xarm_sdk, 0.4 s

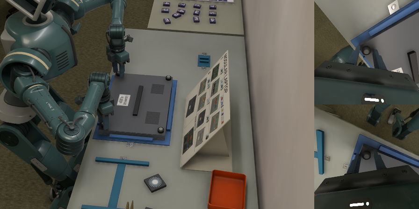R 292 -145 50, 0 0 -100, -61 79 0, 38. L 286 197 49, 0 0 -100, 74 -68 0, 38. Base. Camera 640 -1397 1220, -9 76 -64, 99 13 2
right.set_servo_cartesian([291.9, -145.1, 49.6, 180.0, 0.2, -142.6])
right.set_gripper_position(295)
left.set_servo_cartesian([285.6, 196.5, 49.1, 179.8, -0.2, 47.4])
left.set_gripper_position(295)
base.move(0.0, 0.0, 0.0)

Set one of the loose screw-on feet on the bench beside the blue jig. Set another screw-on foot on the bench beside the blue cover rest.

right.set_servo_cartesian([292.1, -145.1, 49.5, 179.9, 0.3, -180.1])
right.set_gripper_position(177)
left.set_servo_cartesian([285.4, 196.8, 49.2, 180.1, -0.2, 10.2])
left.set_gripper_position(177)
